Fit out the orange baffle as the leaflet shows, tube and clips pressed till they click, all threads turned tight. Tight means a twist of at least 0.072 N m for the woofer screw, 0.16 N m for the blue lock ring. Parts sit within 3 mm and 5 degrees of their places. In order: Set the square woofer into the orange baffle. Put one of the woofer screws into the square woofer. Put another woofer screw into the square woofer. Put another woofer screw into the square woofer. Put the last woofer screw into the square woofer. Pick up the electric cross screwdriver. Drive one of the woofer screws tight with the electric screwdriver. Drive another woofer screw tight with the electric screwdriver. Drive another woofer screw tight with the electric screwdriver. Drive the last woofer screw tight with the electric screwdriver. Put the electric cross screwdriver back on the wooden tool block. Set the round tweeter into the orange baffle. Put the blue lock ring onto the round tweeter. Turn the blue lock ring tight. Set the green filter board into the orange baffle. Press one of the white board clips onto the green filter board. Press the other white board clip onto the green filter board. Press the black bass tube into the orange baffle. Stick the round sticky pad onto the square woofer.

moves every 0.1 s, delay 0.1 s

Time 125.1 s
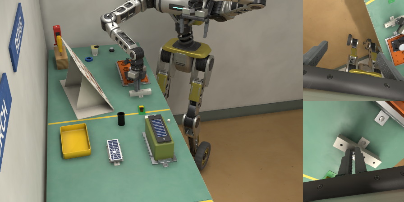C532 R487763687500600500554500584008e446687744 L556676675500600500412500547110e627633680

R496480504
R486476515
R476476528
R469481539
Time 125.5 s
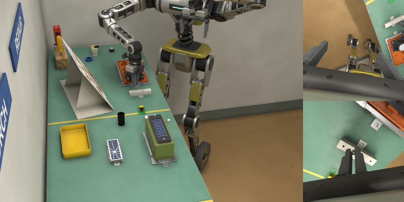C532 R482754692500600499554501584008e443683747 L556676675500600500412500547110e627633680

R468487547
R472490552
R479491555
R487492558
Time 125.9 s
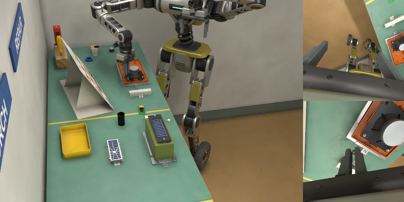C532 R470748713500600499554501584008e431678768 L556676675500600500412500547110e627633680

R493496558
R498508549e497496542
R501520538
R501523522
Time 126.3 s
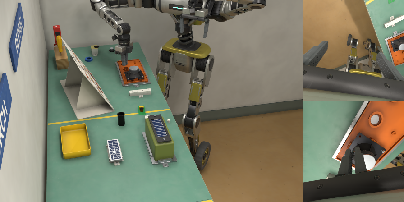C532 R467750737500600499554501584008e427676794 L556676675500600500412500547110e627633680

R500521510
R500513503
hold
hold
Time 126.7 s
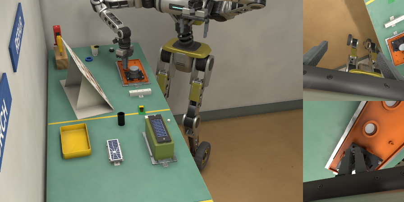C532 R467756740500600500554500584008e427678795 L556676675500600500412500547110e627633680

hold
R500501500
R500503500501500501500
R500505500
R500505499502500501500
R500505500
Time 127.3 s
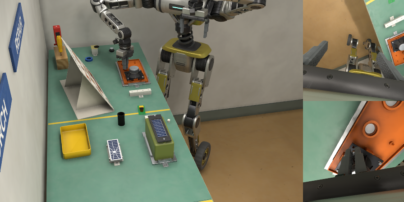C532 R467757740499600501553500584008e427679794 L556676675500600500412500547110e627633680

R500505500
R500505500
R500504500
R500504500
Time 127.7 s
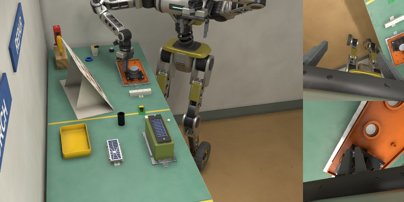C532 R467760740498600502554499584008e427680792 L556676675500600500412500547110e627633680

R500503500
R500502500
R500502500
R500502500
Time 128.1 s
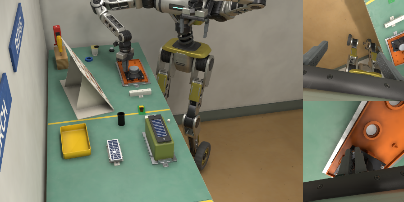C532 R467761740498600502554499584008e427680792 L556676675500600500412500547110e627633680

R500502500
R500502500
R500503500
R500503500
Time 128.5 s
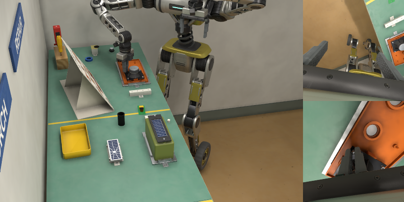C532 R467762740498600502554499584008e427681792 L556676675500600500412500547110e627633680

R500503500
R500504500
R500500500
hold
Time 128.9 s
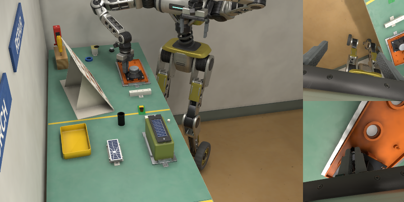C532 R467763740498600502554499584008e427681792 L556676675500600500412500547110e627633680

hold
hold
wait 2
R500500500500500500510
hold
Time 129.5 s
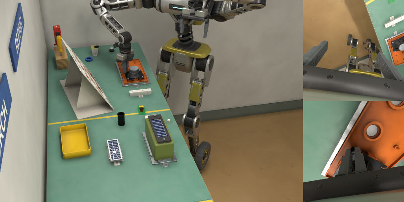C532 R467763740498600502554499584008e427681792 L556676675500600500412500547110e627633680

hold
hold
hold
R499493500500501500500
R497483499500502500505
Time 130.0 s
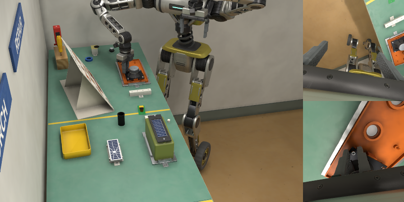C532 R467763740498600502554499584018e427681792 L556676675500600500412500547110e627633680

R486473498500504500500
R473467497500506500505
R461466497500507500500
R453469497500508500504
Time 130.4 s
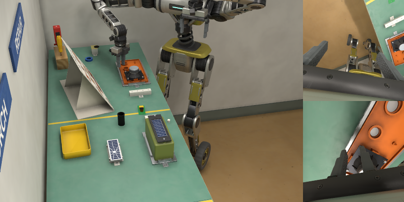C532 R459750739499600502559499580028e427676798 L556676675500600500412500547110e627633680

R450471497500509499500
R449472498500509500505
R448473501500508500500
R448474503499508500504
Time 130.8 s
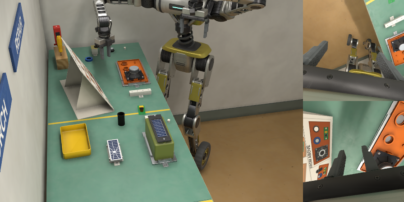C532 R437737738500600502570499572037e428671807 L556676675500600500412500547110e627633680

R447475506499509501500
R448476510500509501505
R449476514500508500500
R450476518500508500504
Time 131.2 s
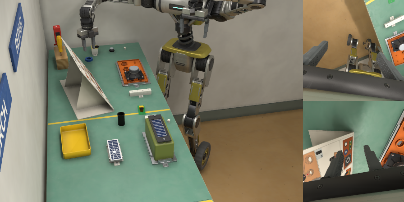C532 R414726742500600501578499562046e429669812 L556676675500600500412500547110e627633680

R452476523500509501500
R453477526500509501505
R455478530500508500500
R458479534500508500504
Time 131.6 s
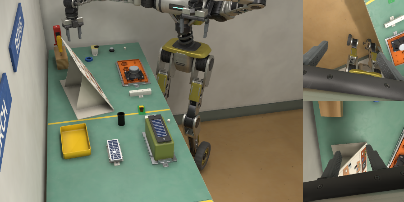C532 R392716753500600500586500551055e430668814 L556676675500600500412500547110e627633680

R461481539500509501500
R462482542500509501505
R464484543500509501500
R465487544501508501500
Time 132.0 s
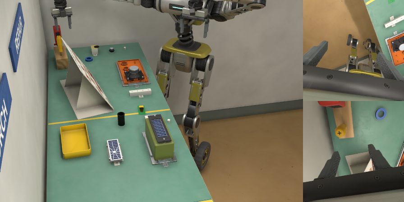C532 R375707770501600499592500539064e430667815 L556676675500600500412500547110e627633680

R469493541501507501500e499494493
R474499536500505501500e498493492
R481505526501503501500
R488511516501501501503
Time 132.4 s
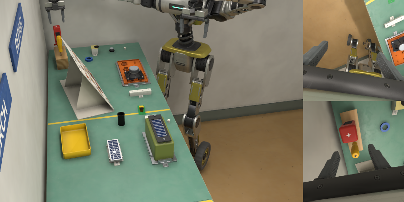C532 R363705787500600499595500530064e429665812 L556676675500600500412500547110e627632680

R494510508
hold
hold
hold
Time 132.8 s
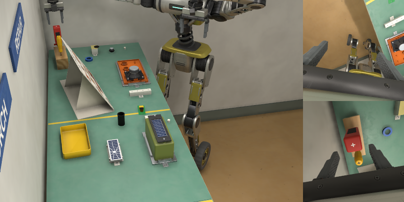C532 R361708791500600500595500530067e429665811 L556676675500600500412500547110e627633680

hold
hold
R499508503
R499516506500499500500
R499521505
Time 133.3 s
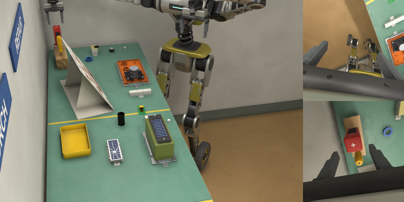C532 R361709791500600500595500530067e429665811 L556676675500600500412500547110e627633680

R500523503
R500524501
R500524500
R500522500
